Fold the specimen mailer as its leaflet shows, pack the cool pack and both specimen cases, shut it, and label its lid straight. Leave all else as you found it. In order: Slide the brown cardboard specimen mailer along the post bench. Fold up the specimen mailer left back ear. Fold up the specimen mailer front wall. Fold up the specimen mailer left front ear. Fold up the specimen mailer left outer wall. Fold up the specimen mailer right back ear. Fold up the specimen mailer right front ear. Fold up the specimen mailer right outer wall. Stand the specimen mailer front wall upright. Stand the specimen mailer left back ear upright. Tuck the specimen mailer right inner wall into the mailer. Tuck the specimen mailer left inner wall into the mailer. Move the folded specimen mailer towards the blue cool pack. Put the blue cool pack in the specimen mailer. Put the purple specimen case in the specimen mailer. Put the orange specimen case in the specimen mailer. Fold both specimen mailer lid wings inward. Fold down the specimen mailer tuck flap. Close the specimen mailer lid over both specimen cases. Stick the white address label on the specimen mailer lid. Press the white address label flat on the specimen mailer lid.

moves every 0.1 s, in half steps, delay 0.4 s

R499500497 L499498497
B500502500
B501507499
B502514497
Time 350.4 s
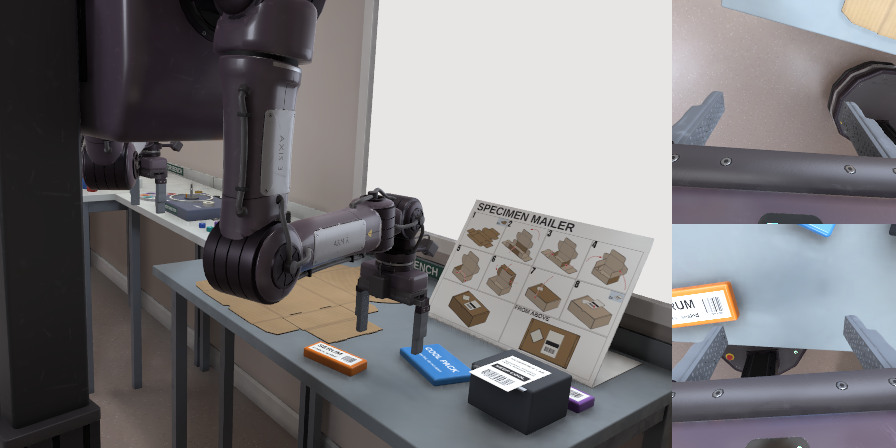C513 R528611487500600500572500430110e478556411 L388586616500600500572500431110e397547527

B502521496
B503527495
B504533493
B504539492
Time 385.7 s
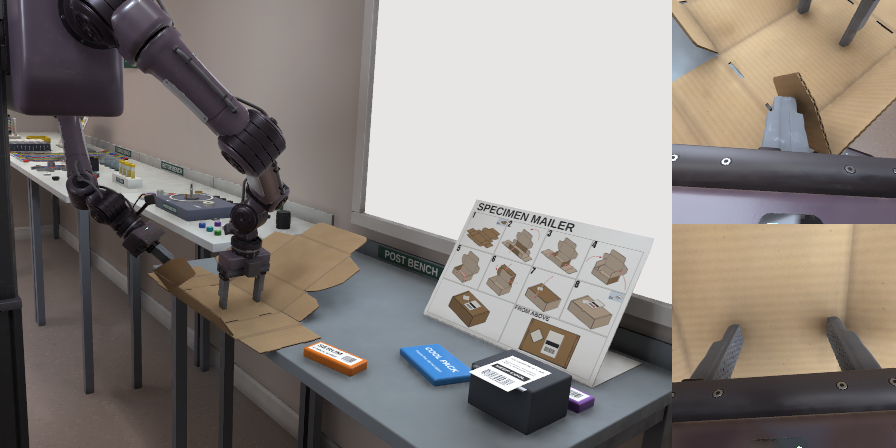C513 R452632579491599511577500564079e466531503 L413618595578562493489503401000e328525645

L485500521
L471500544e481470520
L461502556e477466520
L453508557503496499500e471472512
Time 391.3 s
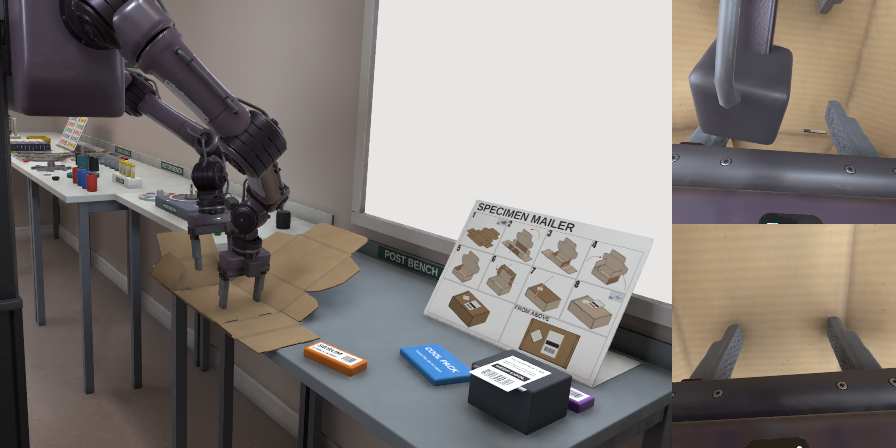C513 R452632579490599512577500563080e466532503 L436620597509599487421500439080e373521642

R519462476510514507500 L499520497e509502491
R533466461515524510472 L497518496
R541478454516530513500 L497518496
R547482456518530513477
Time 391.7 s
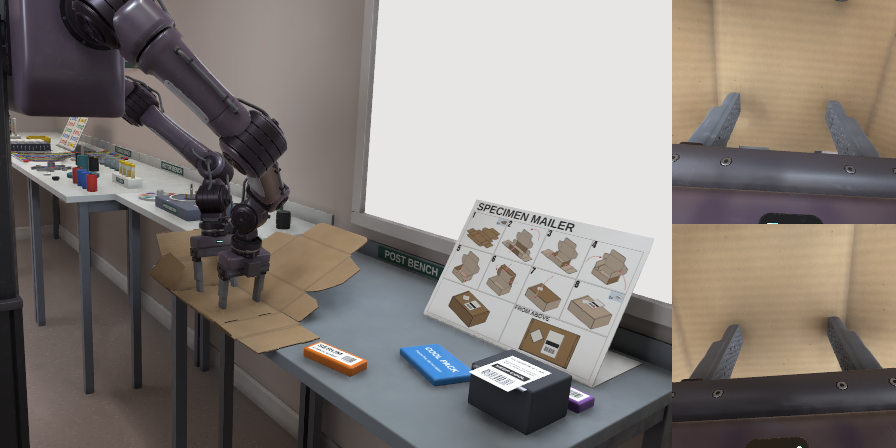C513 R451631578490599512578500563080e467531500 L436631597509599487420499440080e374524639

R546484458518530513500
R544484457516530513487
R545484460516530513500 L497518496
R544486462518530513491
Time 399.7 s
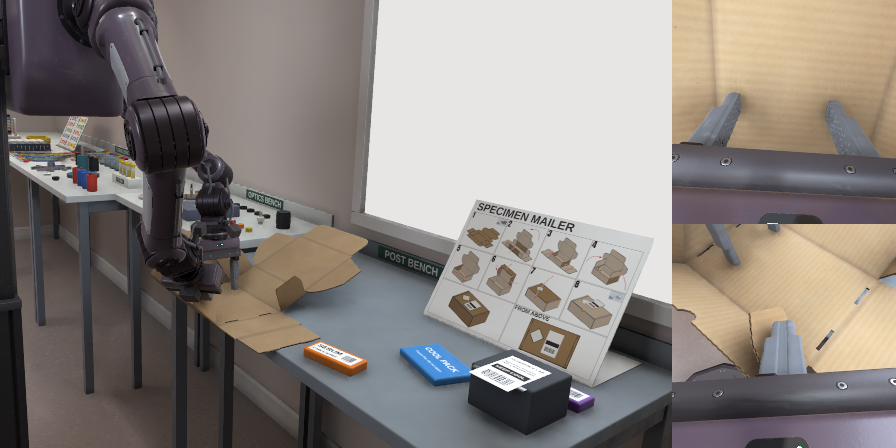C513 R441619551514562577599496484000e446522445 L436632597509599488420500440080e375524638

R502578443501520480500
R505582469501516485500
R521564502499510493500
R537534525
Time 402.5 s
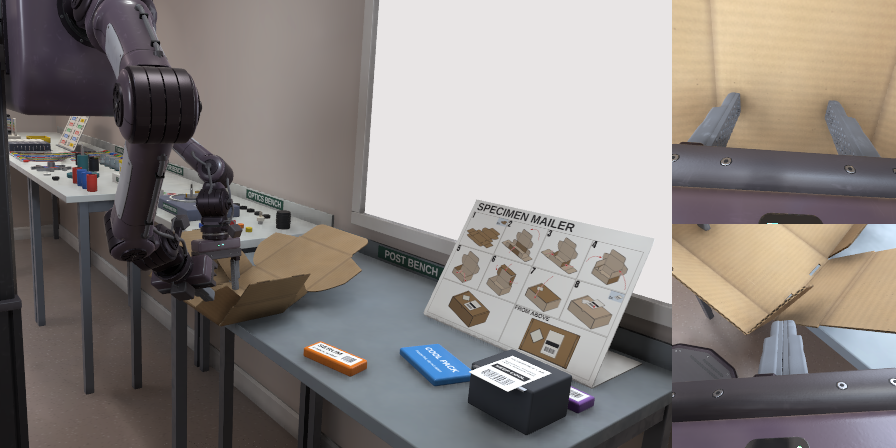C513 R442611535530566569595471486014e445513438 L437632597509599488421500439080e375524638

R472504538479472487500
R470508538479470489515
R471508539479470489500e504538527
R471508539480470490514
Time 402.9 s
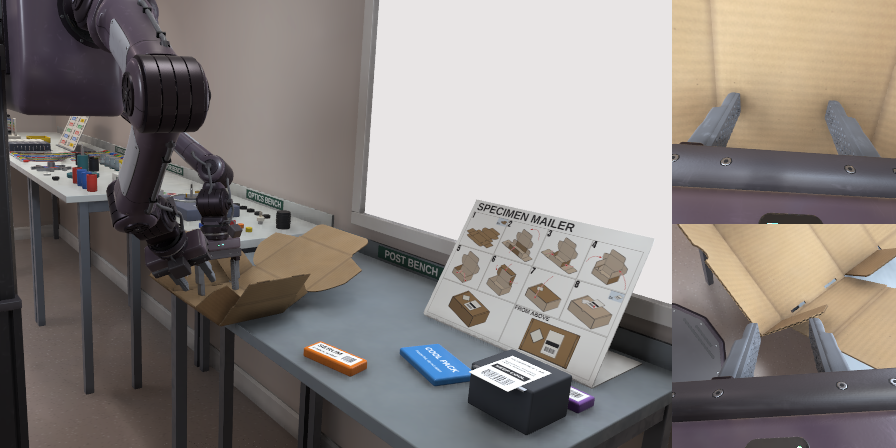C513 R437606538525574563592462509046e447512439 L437632597509599488421500439080e375524638

R472510538480470490500
R474510534480474490500
R483504521487484494500
hold
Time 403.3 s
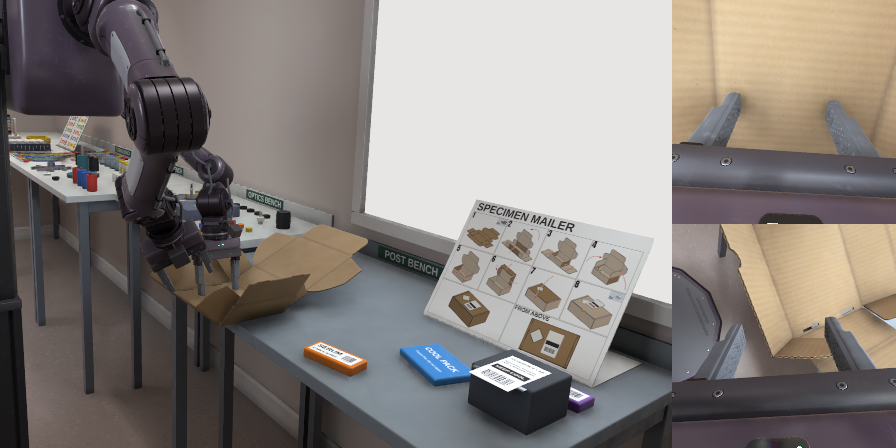C513 R430608547519581555583457535075e446520443 L437632597509599488421500439080e375524638

R498500499
hold
R502504501
R513522509498498504500
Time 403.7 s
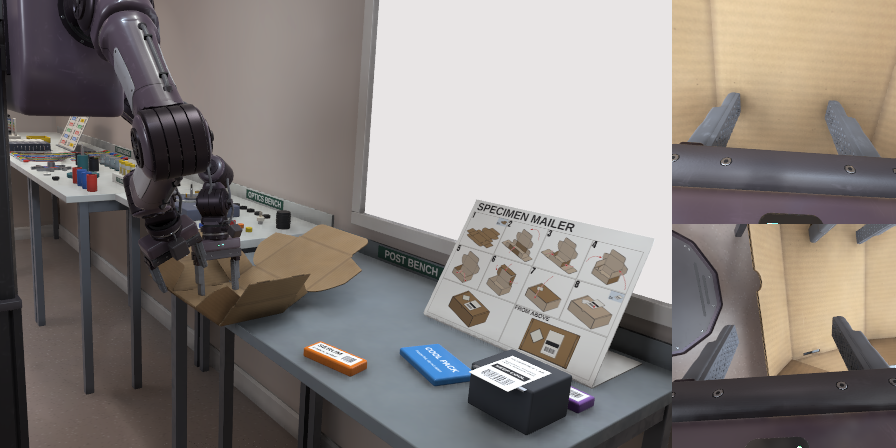C513 R425609554515587547572458555088e446528450 L437632597509599488421500439080e375524638

R528544516496498507500
R531558518495498506500
R527564518495498506485
R521554517493500510500
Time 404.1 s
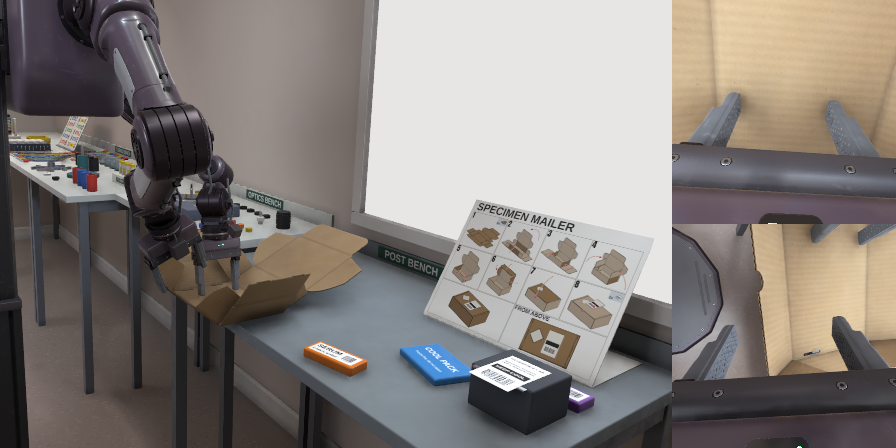C513 R426610554515587547572458555088e446528450 L437632597509599488421500439080e375524638

R514542512487500516464
R512526508481500524500
R511516505477500529460
R511510505477500529466
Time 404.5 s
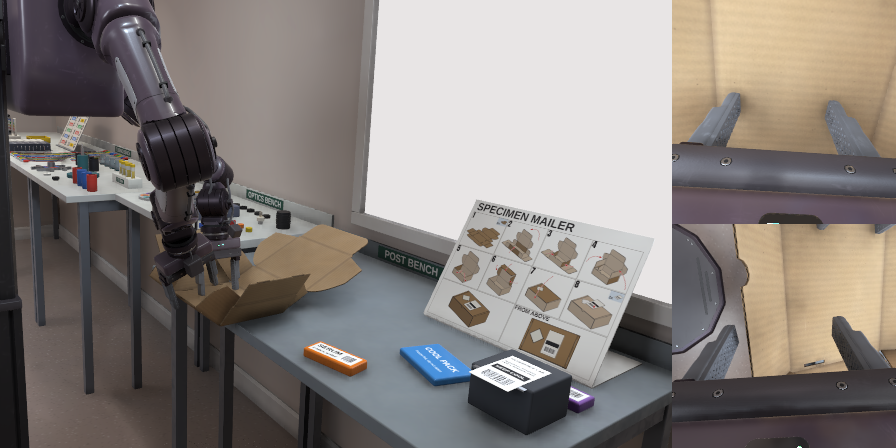C513 R432621558510589544573463558088e446532455 L437632597509599488421500439080e375524638

R508508506478500527500
R504504504487500518500
hold
hold
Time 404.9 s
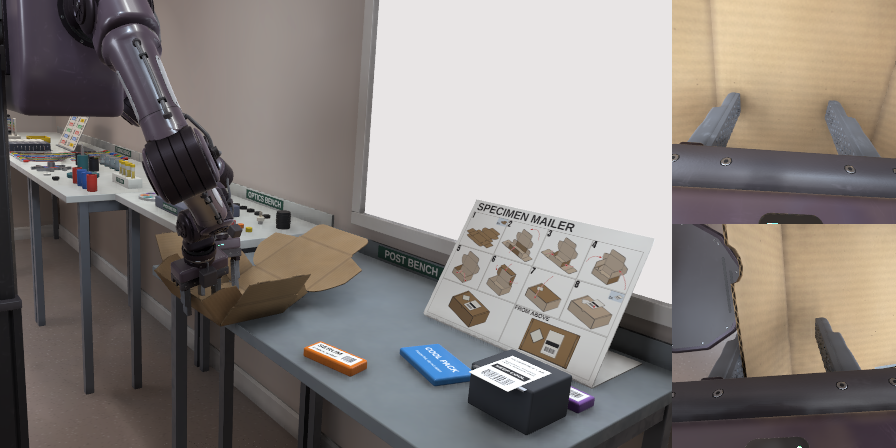C513 R434628560495594533577483561050e446538463 L437632597509599488421500439080e375524638

R500500500500500500470
hold
hold
hold
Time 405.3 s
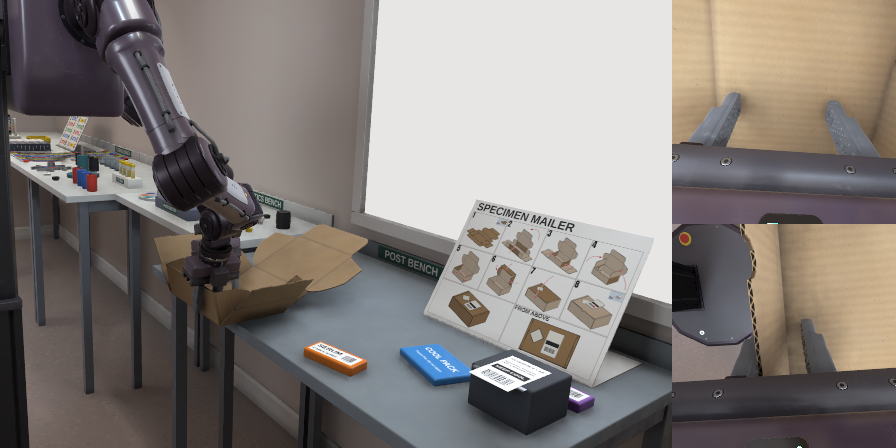C513 R435629560482596523579500562031e447541471 L437632597509599488421500439080e375524638

L492514498
L493492496499500497500
L493460496498496495500
L498424499498494490500
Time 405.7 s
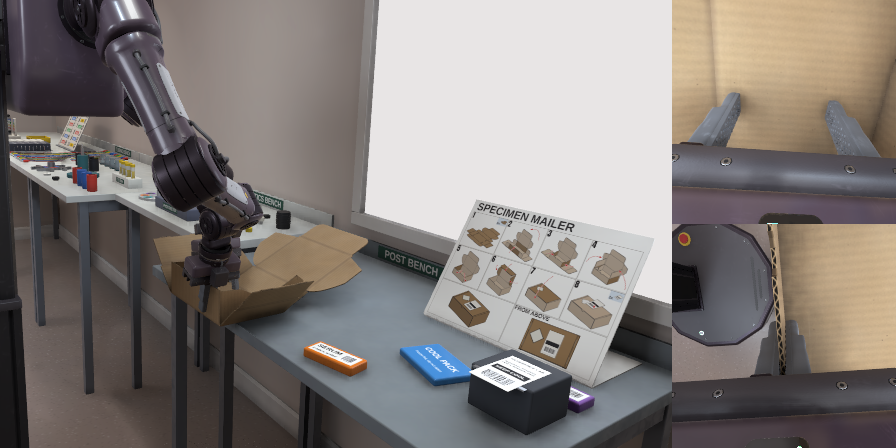C513 R435629560482596523579500562003e447541471 L437632597509599488421500439080e375524638

L497404501498492490500
L497402501498488490500
L498404508498486490500e472462533
L495422529501478494500
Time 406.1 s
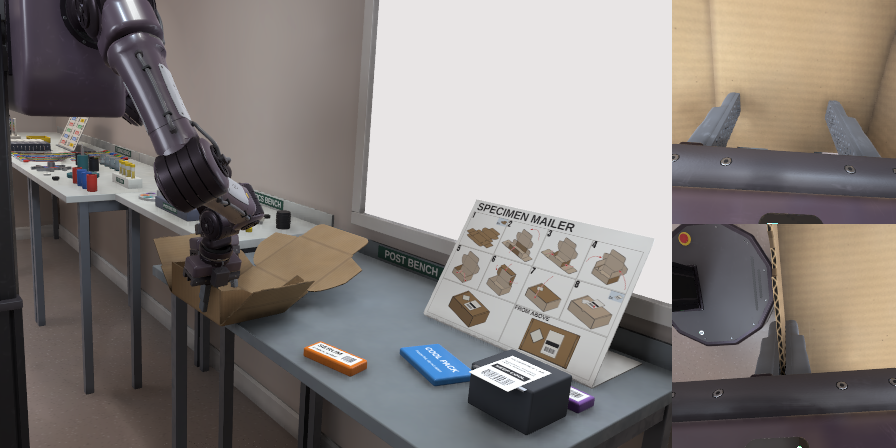C513 R436629561482596523579500562003e447541471 L436626597512598487422502437080e371521643

L490442551502470496490
L487466563504468500500
L485484566504468502500
L486492560503470504500
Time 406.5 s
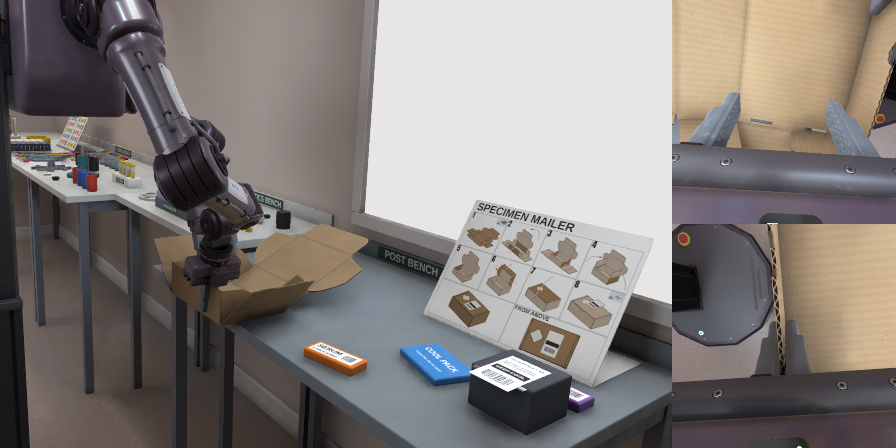C513 R436629561483596523579499562003e447541470 L436608598520597488428506431080e365515649

L487494549503474504500
L493496528504486502500
hold
hold
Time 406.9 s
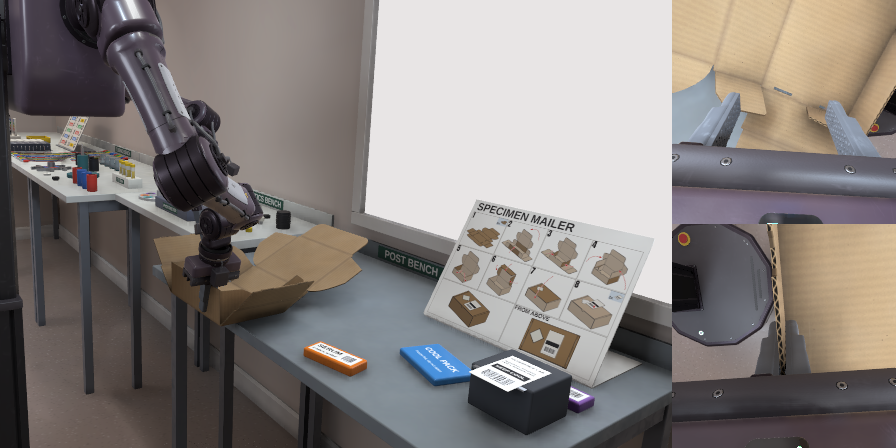C513 R436629561483596523579499562003e447541470 L434599611523597495446509416080e357511653

L498500499500500500500
hold
hold
hold
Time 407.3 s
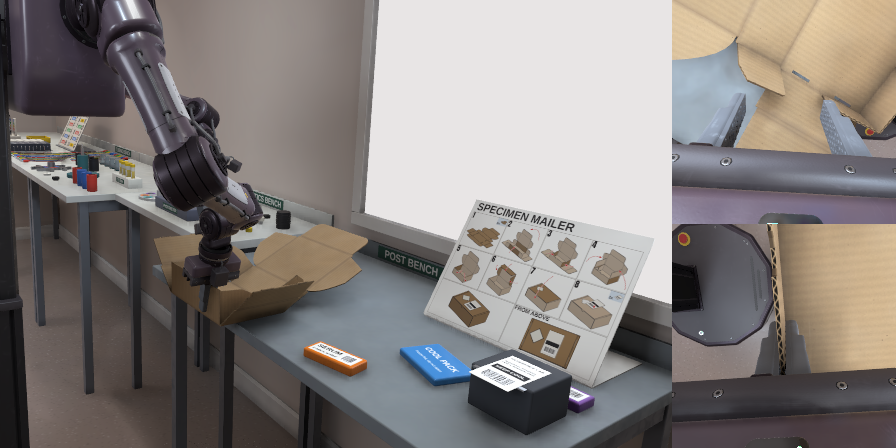C513 R436629561483596523579499562003e447541470 L432598618522598499456509411070e355510654

hold
hold
L496498498
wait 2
L498500499
hold
L500502500
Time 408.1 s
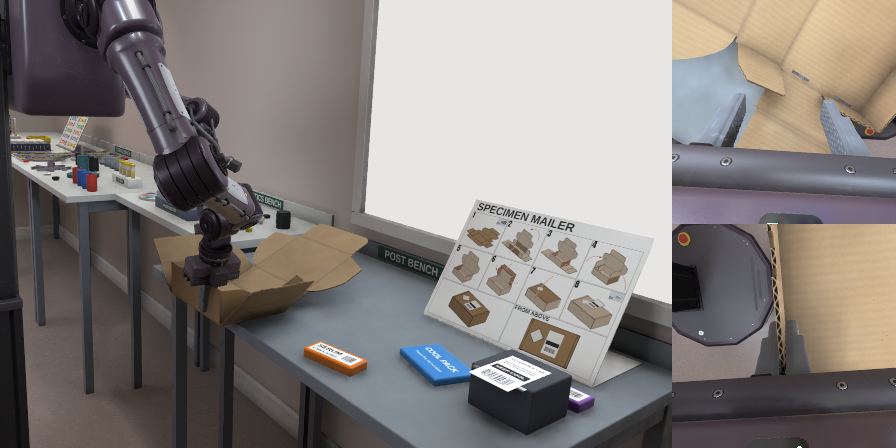C513 R436629561483596523579499562003e447541470 L432598618522598499456509411070e355510654

L517518506499500502500
L538536514497500505500
L555550521496500507500
L562558524498500508500e572516469
L542558514500500509500
L517548502502500510500
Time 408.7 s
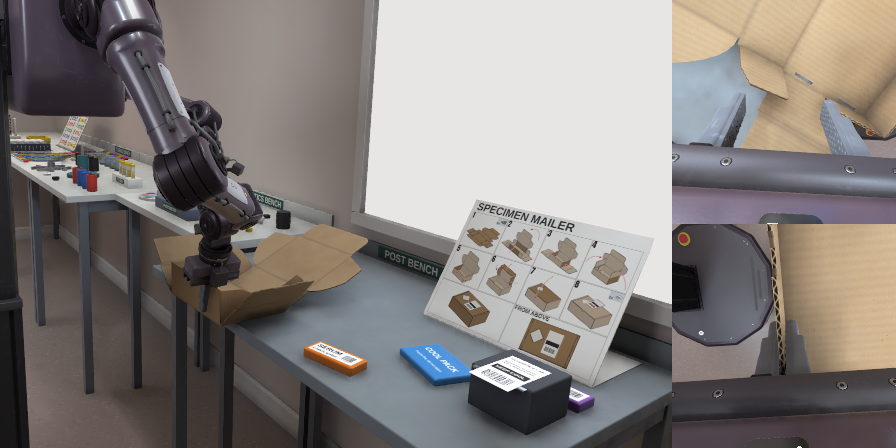C513 R436629561483596523579499562003e447541470 L436602619520598498456508411070e359511653

L491530491502500510500
L476508481500502509500
L469490478498504508500
L468482475496508507500
